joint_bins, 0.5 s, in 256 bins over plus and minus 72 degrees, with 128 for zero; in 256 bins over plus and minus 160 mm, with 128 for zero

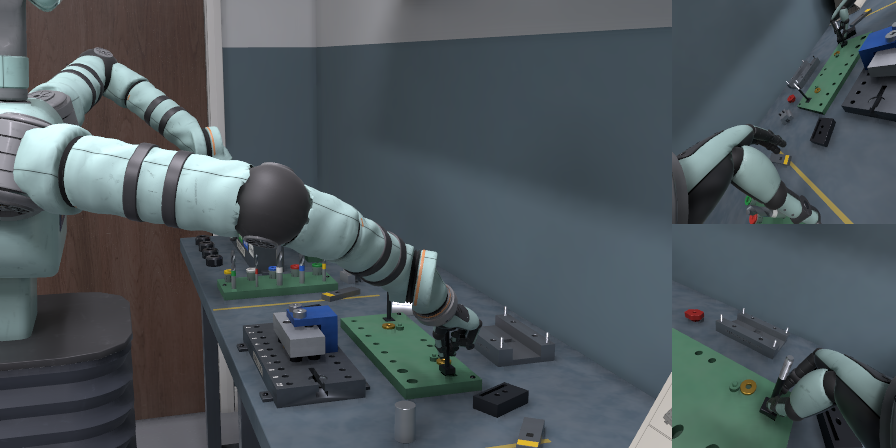R joints 78 45 -96 66 89 -20 61, 641 -144 56, 0 46 -89, 100 0 0, 0, tips 12 28 105, 14 44 106, 6 37 56. L joints 105 97 -123 127 65 -35 65, 426 323 155, 1 -1 -100, -97 25 -1, 79, tips 13 6 104, 20 -85 105, 6 -86 105. Torso joints 311. Base. Camera 157 -1240 500, 26 94 -20, 96 -27 -1

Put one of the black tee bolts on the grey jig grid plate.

121 148 137 153 139 137 113 1 128 128 128 128 128 128 128 128 128 128 128 128 128 128 128 128 252 128 128 128 128 128 128 128 128 128 128 128 128 128
